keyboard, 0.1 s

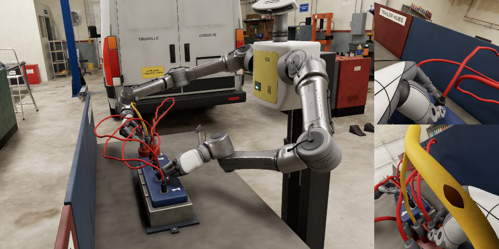R -234 465 1343, 70 57 -43, -54 4 -84, 3, tips 16 38 134, 17 64 136, 7 49 67, -11 47 60. L -116 474 999, -84 50 23, 34 13 93, 3, tips 16 -37 134, 17 -64 135, 7 -49 68, -11 -47 60. Base. Camera 604, -1 29 96, 100 5 0

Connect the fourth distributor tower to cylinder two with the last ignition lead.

R> x3 L> f3 x3 thumb 0 -3 -2 index 1 2 -2
